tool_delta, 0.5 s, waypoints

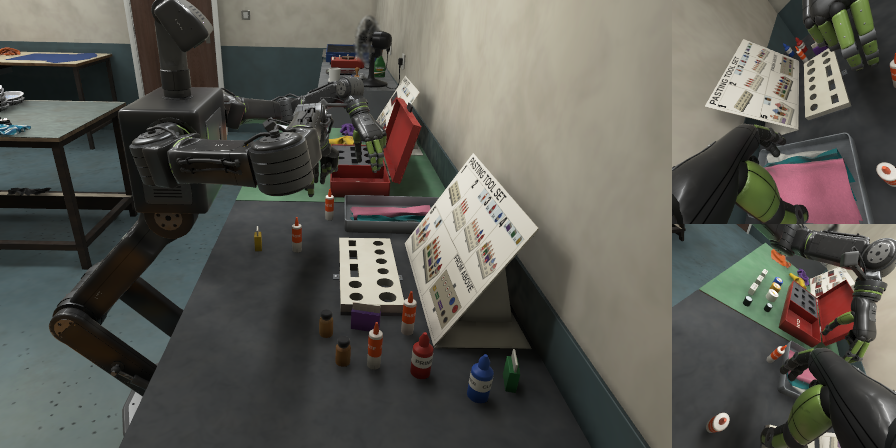R -44 443 1128, 0 100 1, 20 -1 98, 73, tips 15 3 125, 24 92 125, 6 90 125, -10 41 66, -22 39 60. L 101 444 1315, 10 99 2, -46 3 89, 79, tips 16 -2 124, 24 -102 125, 6 -90 125, -10 -40 66, -22 -39 59. Base. Camera 620, 1 44 90, 100 -2 0

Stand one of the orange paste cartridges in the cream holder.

R529468524501501506486t500506500i500490500m500490500r500500500l500500500 L574532509497509472488t500492500i500498500m500510500r500500500l500500500 B500500500
